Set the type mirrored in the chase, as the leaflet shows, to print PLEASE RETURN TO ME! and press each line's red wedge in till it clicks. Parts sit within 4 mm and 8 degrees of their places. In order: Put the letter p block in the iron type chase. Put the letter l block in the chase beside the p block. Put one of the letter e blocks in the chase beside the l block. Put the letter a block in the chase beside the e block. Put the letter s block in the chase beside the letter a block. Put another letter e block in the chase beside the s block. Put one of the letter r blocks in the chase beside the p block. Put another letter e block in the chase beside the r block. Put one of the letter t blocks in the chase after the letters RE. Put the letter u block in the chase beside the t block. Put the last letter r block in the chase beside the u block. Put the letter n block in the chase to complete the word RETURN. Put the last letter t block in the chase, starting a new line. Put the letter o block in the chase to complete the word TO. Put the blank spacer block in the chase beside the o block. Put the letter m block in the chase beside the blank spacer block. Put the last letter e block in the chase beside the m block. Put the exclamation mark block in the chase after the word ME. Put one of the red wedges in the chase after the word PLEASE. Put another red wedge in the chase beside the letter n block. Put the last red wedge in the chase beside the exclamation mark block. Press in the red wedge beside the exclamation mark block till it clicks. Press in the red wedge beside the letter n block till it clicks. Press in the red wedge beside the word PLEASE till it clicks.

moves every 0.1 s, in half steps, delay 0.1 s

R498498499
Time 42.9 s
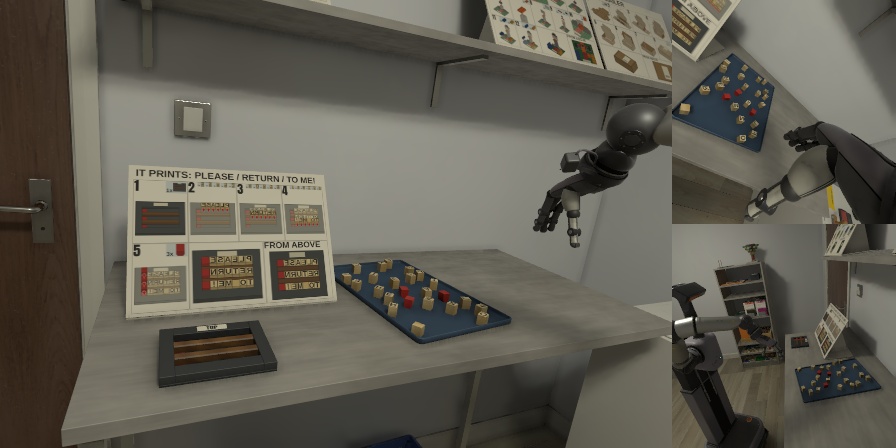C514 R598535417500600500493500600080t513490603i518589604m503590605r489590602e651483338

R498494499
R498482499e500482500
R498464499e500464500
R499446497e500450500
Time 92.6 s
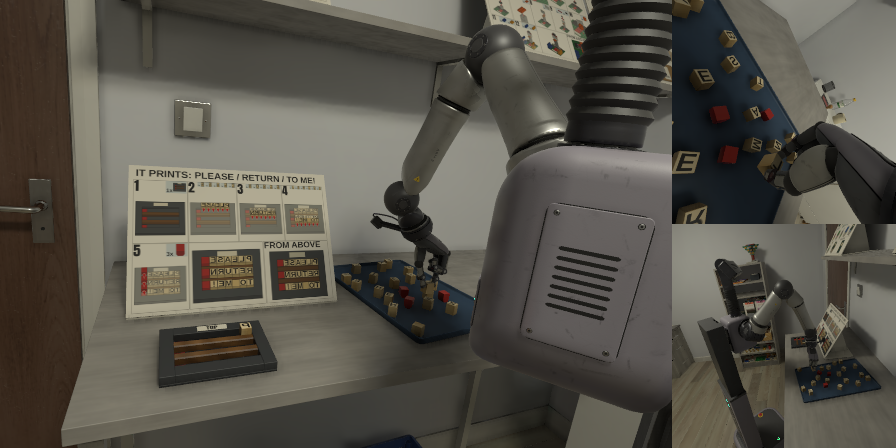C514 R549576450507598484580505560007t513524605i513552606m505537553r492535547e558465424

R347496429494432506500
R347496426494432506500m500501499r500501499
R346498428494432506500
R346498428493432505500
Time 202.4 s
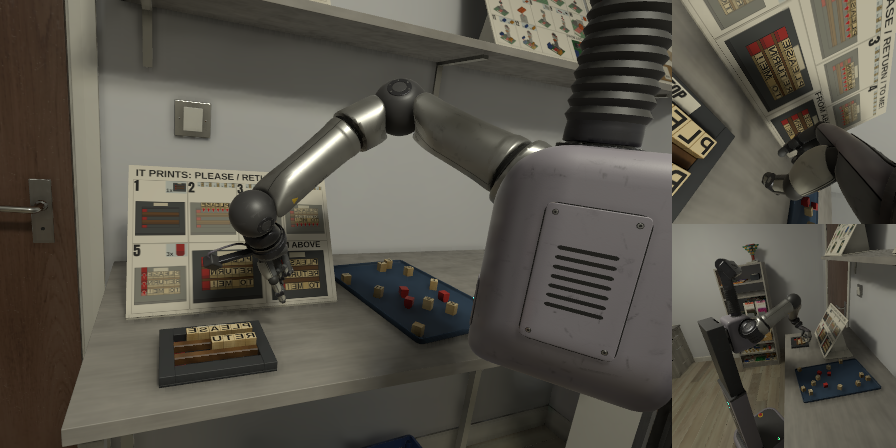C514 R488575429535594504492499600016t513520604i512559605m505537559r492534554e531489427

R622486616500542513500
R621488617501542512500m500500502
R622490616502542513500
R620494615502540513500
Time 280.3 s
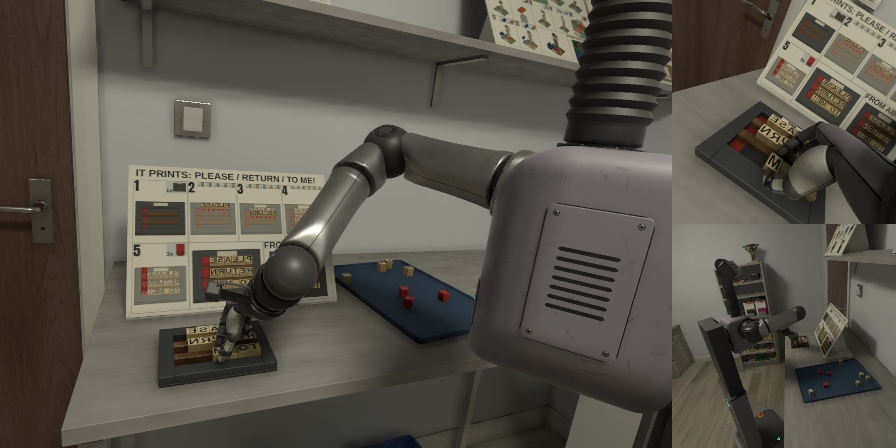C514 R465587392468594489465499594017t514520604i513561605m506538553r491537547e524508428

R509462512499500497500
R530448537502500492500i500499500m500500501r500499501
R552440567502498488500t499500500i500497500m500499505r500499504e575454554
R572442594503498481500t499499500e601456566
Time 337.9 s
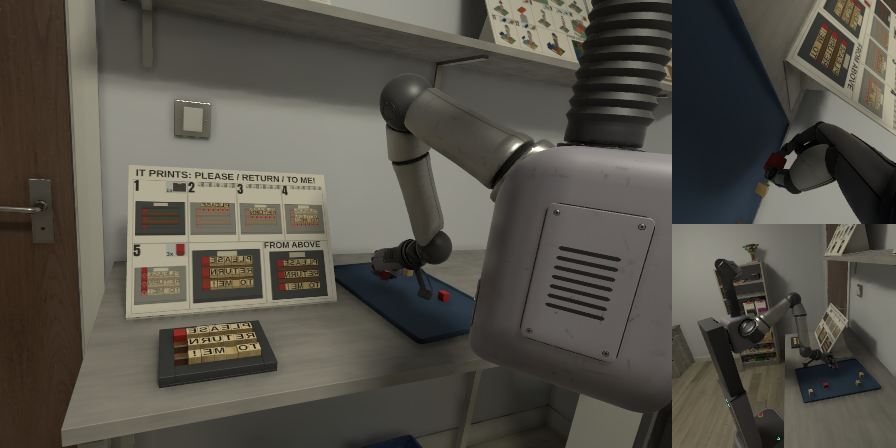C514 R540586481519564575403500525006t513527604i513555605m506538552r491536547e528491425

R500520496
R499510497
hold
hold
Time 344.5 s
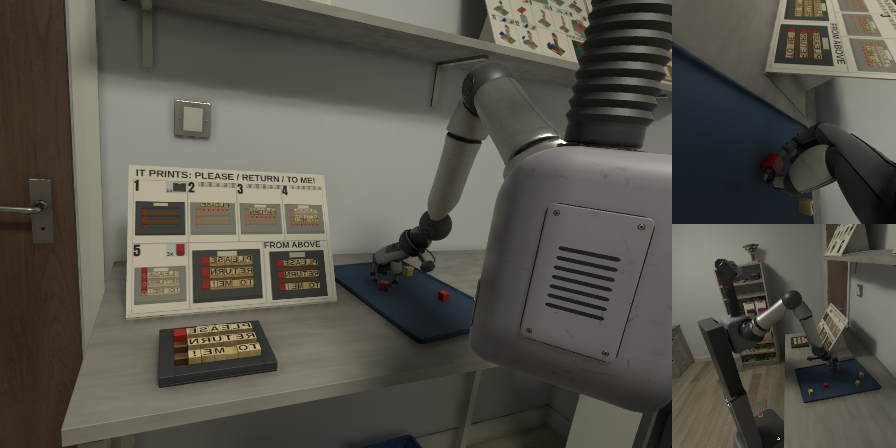C514 R539589481510594533404500527009t513524605i513555606m505537562r491534556e566478437

Rt500503499i500496499
Rt500508498i501492497m500500499r500500499
Rt501512496i502488495m501500497r500500497
R498498499t501513496
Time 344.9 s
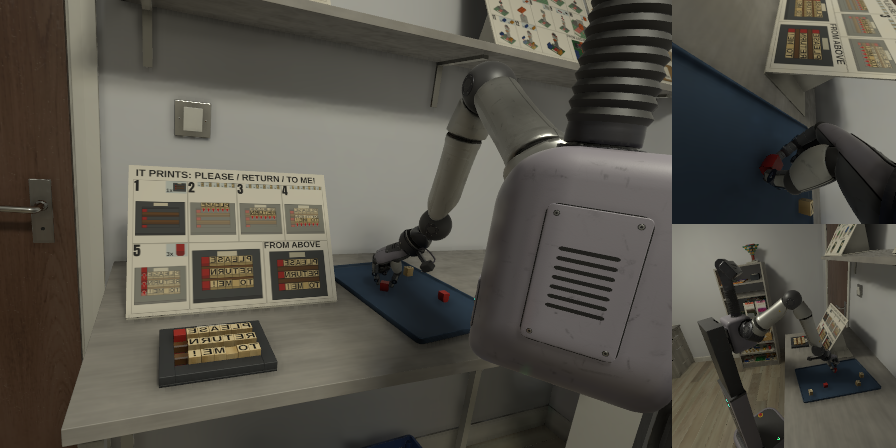C514 R539589481510594533404500527008t512524605i513552606m505537562r491534555e566478437

R498490499t501514496i502488496m500500497
R498478499m500500497r500500498
R501464498i502487496r500500498
R498454492500498500500
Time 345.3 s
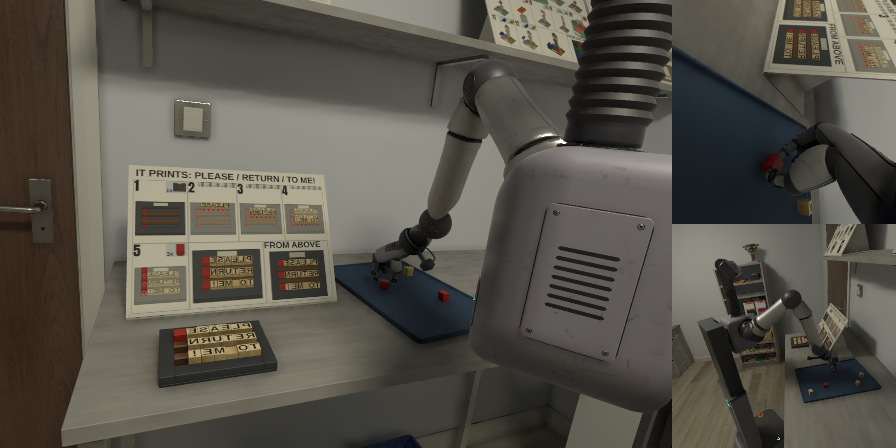C514 R539587482510594533404501527007t512525605i513552605m505537558r492534552e567475436

R477450467497482501500m500500497r500500498
R455452437496462500500e521462470
R434462412496442498500e505468471
R420472395495432497500m500500498r500501498e486476475
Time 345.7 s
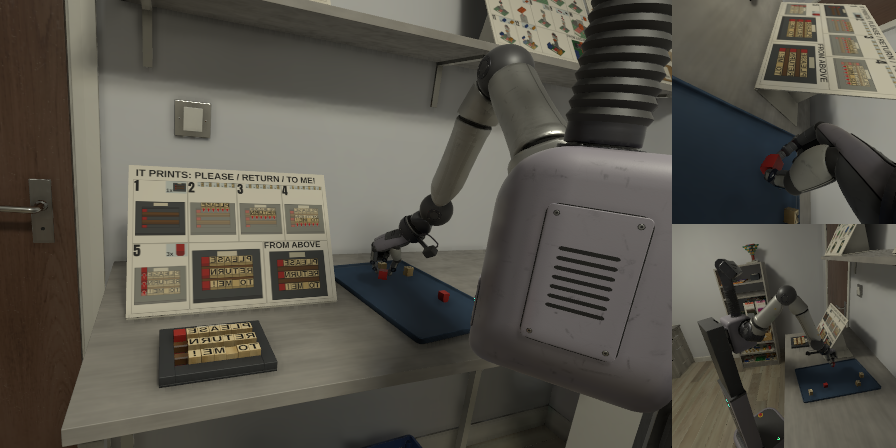C514 R533578473503594533400501508007t512525605i513552606m506537555r492534550e570469431

R409480387493424496500
R402486383493420496500
R397490379494418494500
R393492378496416495500m500501499r500501499
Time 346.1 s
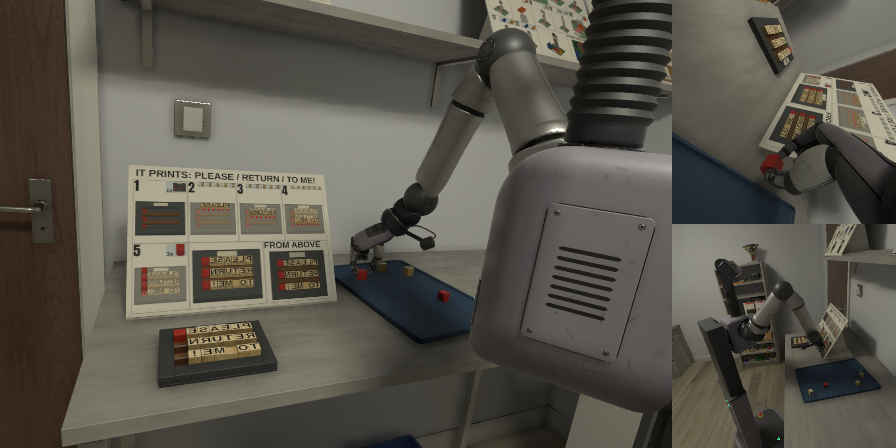C514 R516575453491595529408503461007t512525605i513552606m506537554r491535548e562466426

R388496378498416495500
R387498380498414495500
R385500381500416496500e398518445
R383500384502416496500e403526441
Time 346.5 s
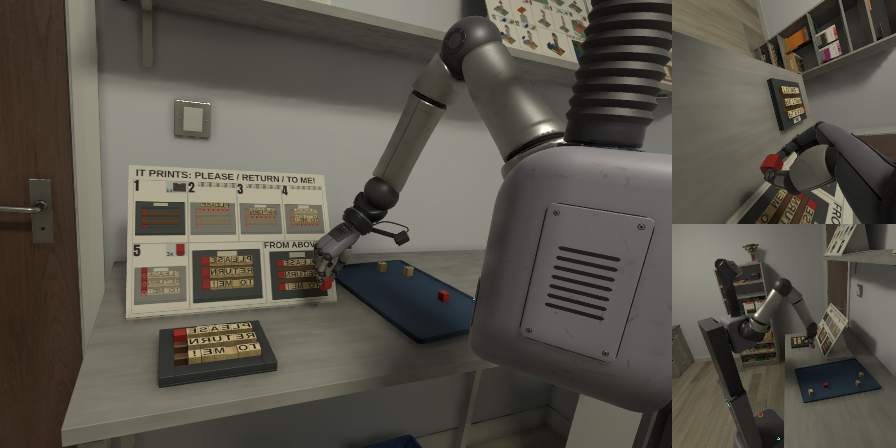C514 R498574435483596522435506425008t512525605i513552606m506538553r491536547e543467416

R381502388505416498500e406534438
R379504391507416499500e408542434
R375508394510418503500e412554439
R375512398509420505500e421564448
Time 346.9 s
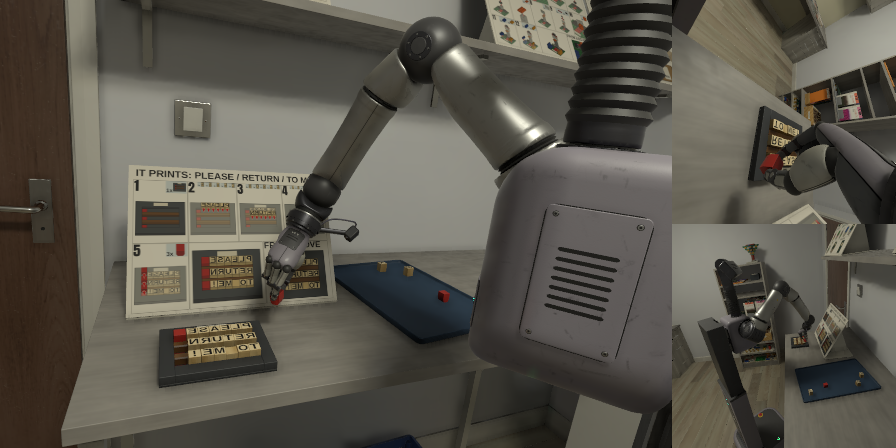C514 R474575413474595514487511401008t512525605i513552606m506538553r491536547e526474405

R381514409509426509500e430572457
R391518423508432511500
R411522441506446510500
R432524457504460509500
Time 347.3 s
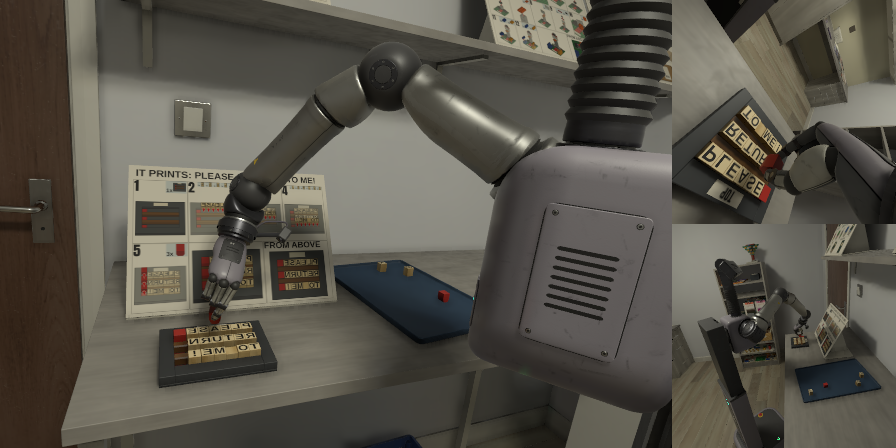C514 R454578398465594505528516405008t512525605i513552606m506538553r491536547e514488398

R460518474502476505500
R482510488
R496504495
R501500498501500503500
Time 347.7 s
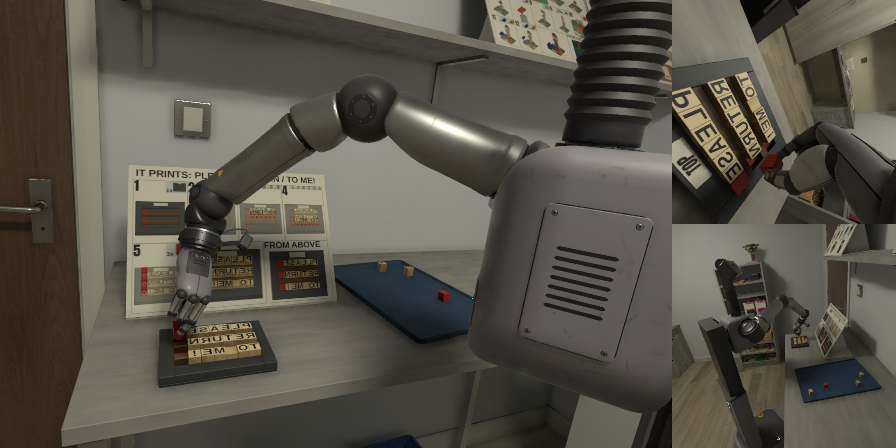C514 R448581395463593502538517409008t512525605i513552606m506538553r491536547e511494396

hold
hold
hold
hold
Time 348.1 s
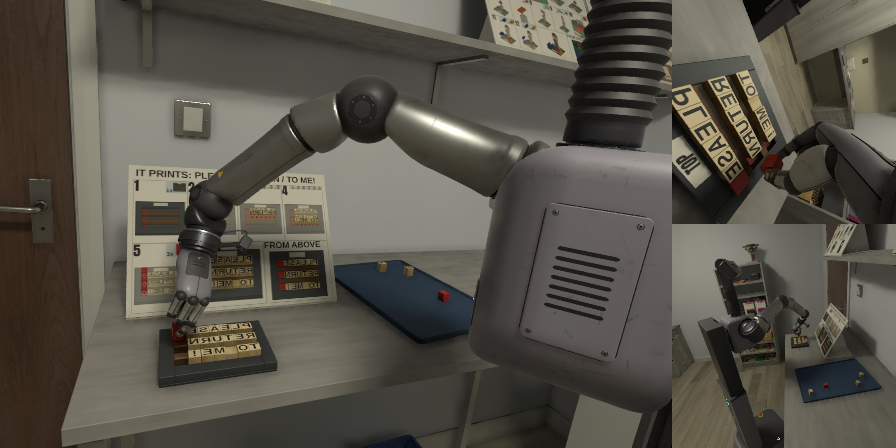C514 R448581395462593502538517409008t512525605i513552606m506538553r491536547e511494396

hold
R502498501
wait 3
R505508496501504503500
R507516495503510506500
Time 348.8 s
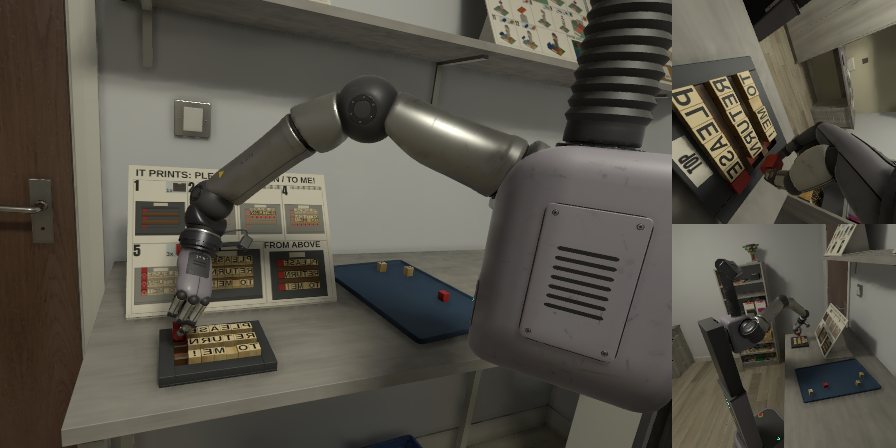C514 R448582395462592502537518409008t512525605i513552606m506538553r491536547e511494396

R506520497
R505520498
R504516497
R502512496
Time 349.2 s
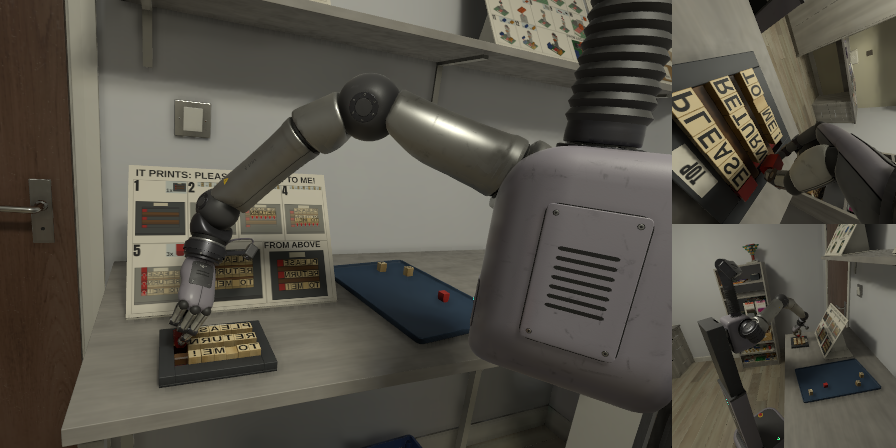C514 R449586395460591505533520408008t512525605i513552606m506538553r491536547e511494396

R502508496496500498500
R502508496492500498500
R500510500485500494500
R498512504480500491500
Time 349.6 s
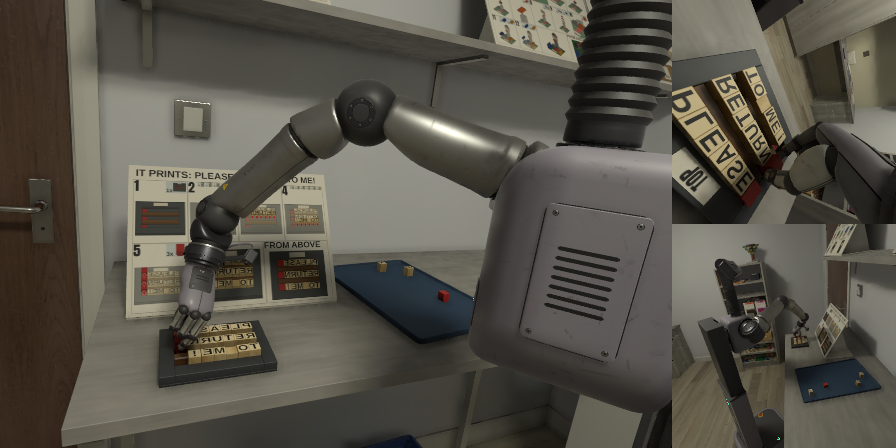C514 R449587394461592501534515407008t512525605i513552606m506538553r491536547e511496398

R499510506480500491500
R499508506483500493500
R501504503488500496500
hold
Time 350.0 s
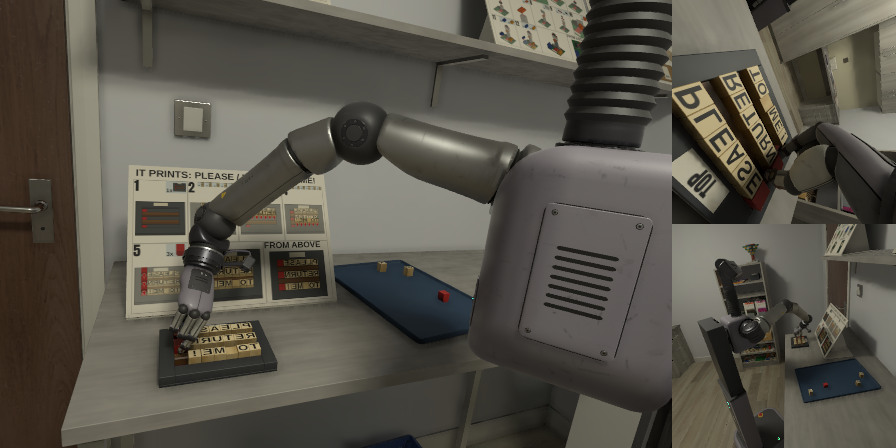C514 R449589395466593491534503406008t512525605i513552606m506538553r491536547e510503402

hold
hold
Rt502510497i502491497
Rt501503499i501497499
Rt500499500i500501500
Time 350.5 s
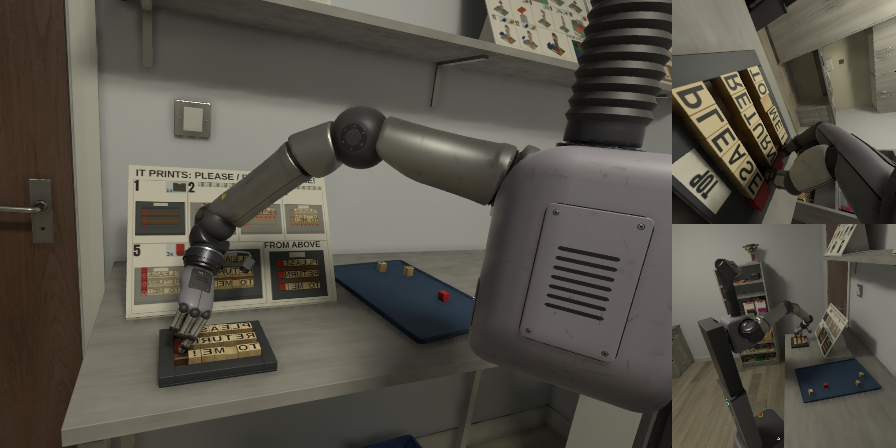C514 R449589395466593490534502406008t513524605i513552605m506538553r491536547e510504402

Rt500498500i500502500
Rt500497500i500504500
R501500498t500496500i500505500
Rt500496500i500507500m500498503r500499504
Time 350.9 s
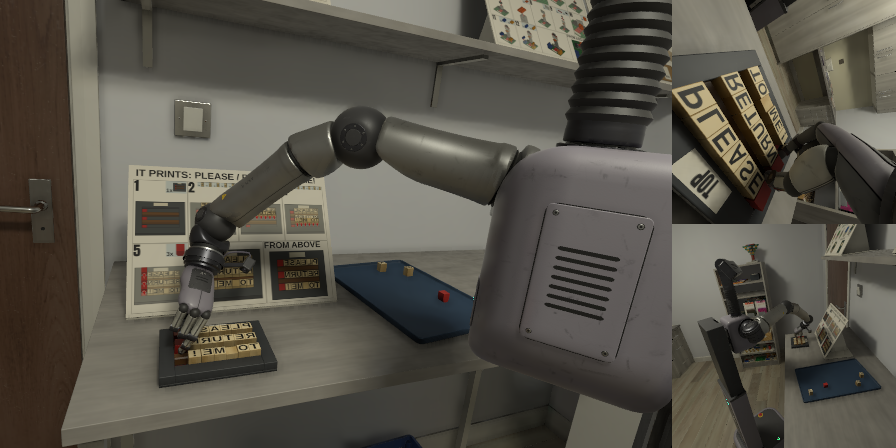C514 R449589395466593490534502406011t512522605i513554605m506538553r491536547e510504402

Rt500495500i499507500m500500505r500498505
Rm500500505r500498506
Ri500503500m500500505r500499504
Ri500500501m500500504r500500503
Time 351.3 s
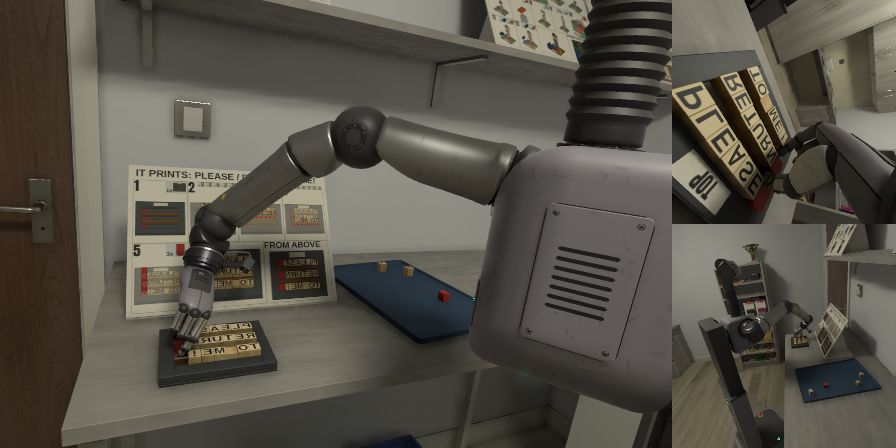C514 R449589395466593490534502406016t512520604i512561605m506538557r492534553e510504402

Rt501496500i501498500m500499504
Rt501495500i500497500
R500494500r500500501
R500490500
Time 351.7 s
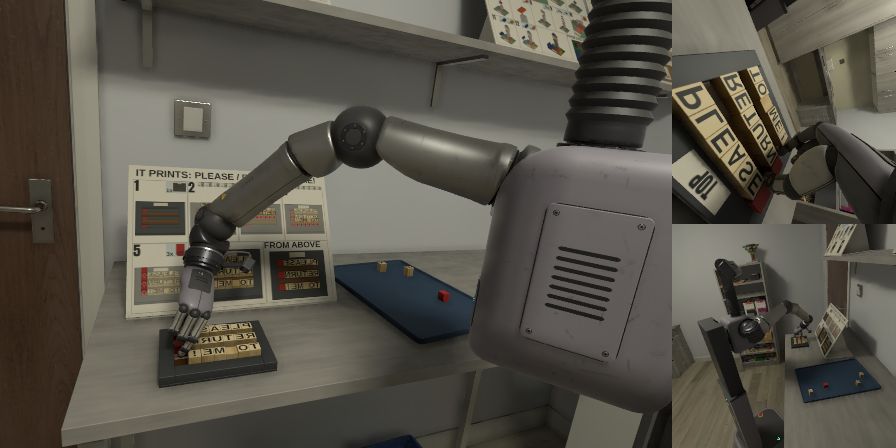C514 R449589395466593490534502406015t512520604i513560605m506536562r492534555e510503402

R500480500t501495501
R504468502500504500500
R517452516501518498500t500496501e519444510
R534442534500536496500t499501500
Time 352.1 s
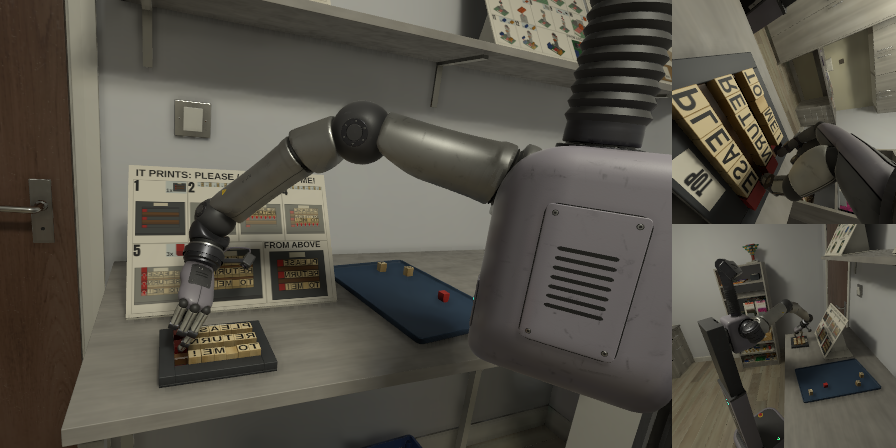C514 R449585396466593491533503405019t513516605i513559605m506536562r492534555e511498402

R553444554498556495500t499504500
R567454570498572495500
R574466581498580495500t500503500
R580474584499582493500
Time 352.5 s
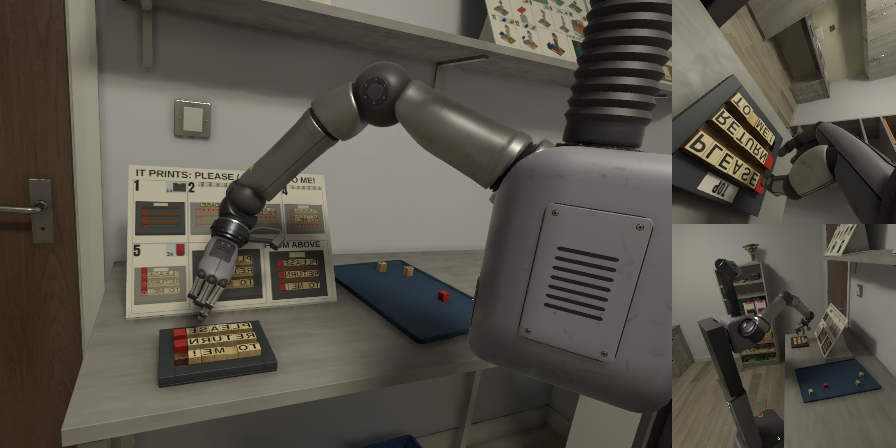C514 R458576406467594502498502400016t512519605i513559605m506536562r492534555e521482408

R585478587498582492500e575436538
R587482588497582494500
R590486590496582495500
R595488590496584495500
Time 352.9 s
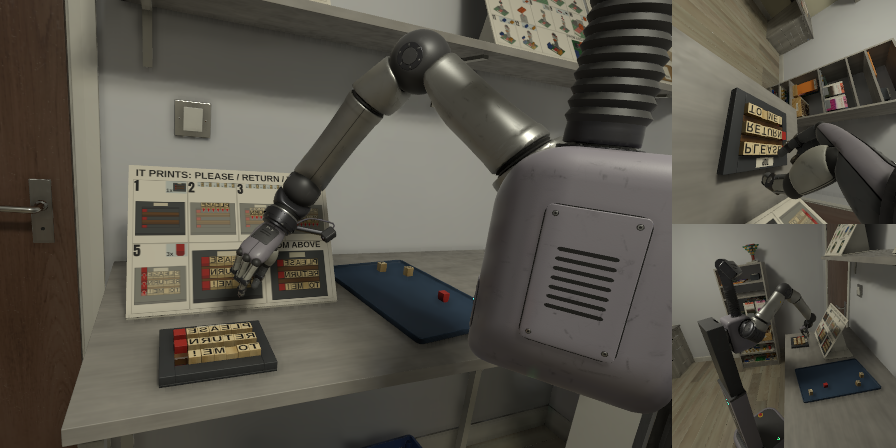C514 R473572423475596516449501414015t513519605i513559605m506536562r492534555e535471415

R600490588496584495500e590464540
R603490587496584495500e596470541
R608492586495582497500
R614494584495582497500
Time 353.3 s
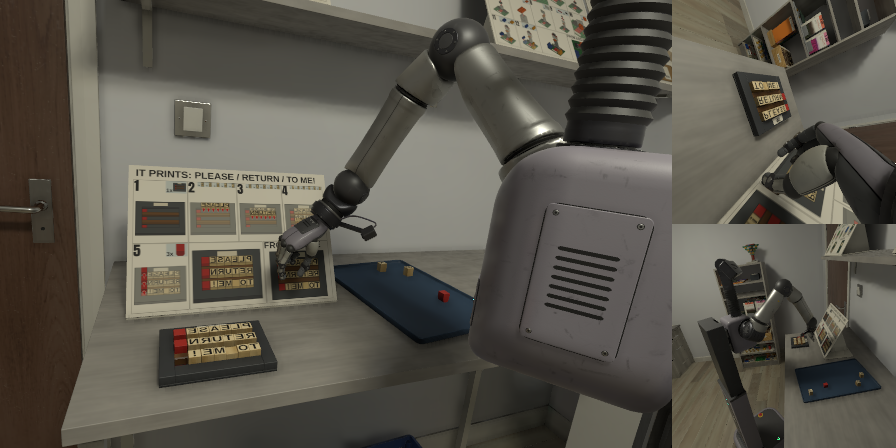C514 R491571440487597522413500451015t513519605i513559605m506536562r492534555e552466422

R617498577495580497500
R619500574496578498500
R624500569496578498500
R628500569498580499500
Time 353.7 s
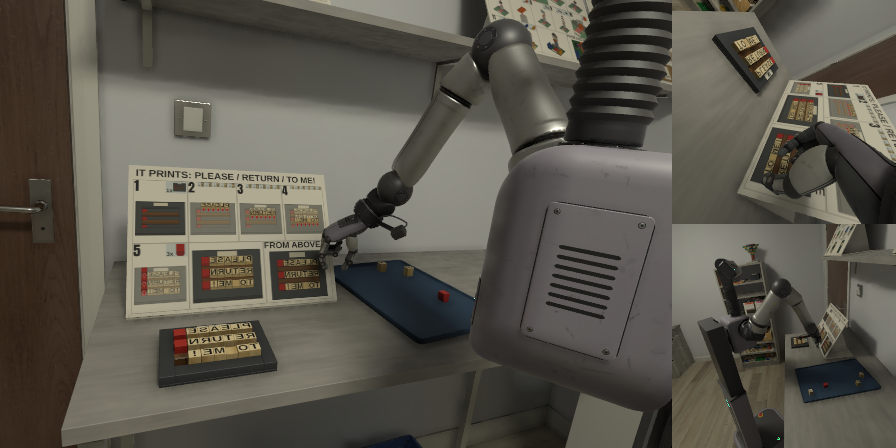C514 R513571454499598522400500498015t513519605i513559605m506536562r492534555e565463423

R635500566498582499500
R643502564497584501500
R649502558499584502500
R650506551499582502500
